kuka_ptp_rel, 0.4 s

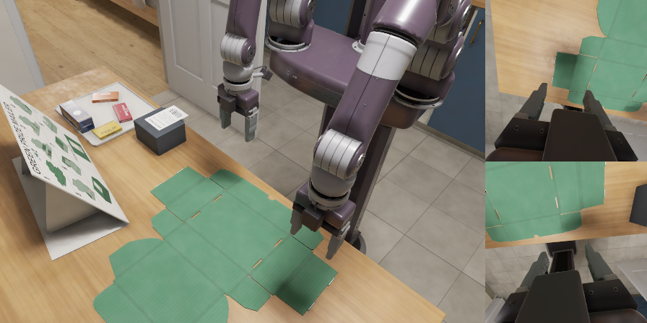R joints -11 16 28 121 4 15 7, 336 -129 1001, -1 2 -100, 0 -100 -2, 72. L joints 3 42 7 96 2 35 -5, 494 211 1006, 0 -2 -100, 0 -100 2, 72. Torso joints 811. Base. Camera 930 385 1617, -56 -47 -68, -66 75 3

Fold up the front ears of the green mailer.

R: PTP_REL {A1 7.32, A2 7.09, A3 10.85, A4 -11.59, A5 16.34, A6 -6.18, A7 -23.31}
R: GRIP(51.0)
L: PTP_REL {A1 -1.16, A2 -0.33, A3 8.25, A4 8.96, A5 7.15, A6 -16.31, A7 -6.69}
L: GRIP(51.0)
